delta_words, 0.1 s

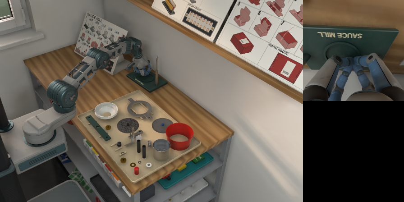R -35 1226 1805, 24 94 24, -1 -24 97, 0, tips 0 -8 156, 12 0 156, 0 9 157, -14 0 158. Base. Camera 1263, 0 63 78, 100 -1 0

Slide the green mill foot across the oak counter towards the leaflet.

R left 18 down 3 away 22 tipaway 1 ccw 2 tipright 1t500501499i498500499m500495497r505500497 B500500500
